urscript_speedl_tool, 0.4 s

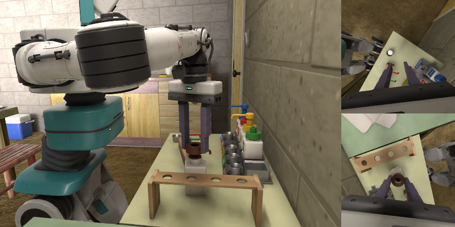R 55 228 600, 0 100 0, -80 0 59, 46. L 71 187 999, -1 100 0, 86 1 51, 42. Base. Camera 359, -1 23 97, 100 3 0

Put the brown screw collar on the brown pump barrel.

speedl(in_tool([0.000, 0.001, 0.047, 0.00, 0.00, 0.25]), a=5) # right
rq_move(180) # right
speedl(in_tool([-0.102, -0.083, 0.079, 0.02, 0.02, -0.94]), a=5) # left
rq_move(172) # left
set_base([0.000, 0.000, 0.000])
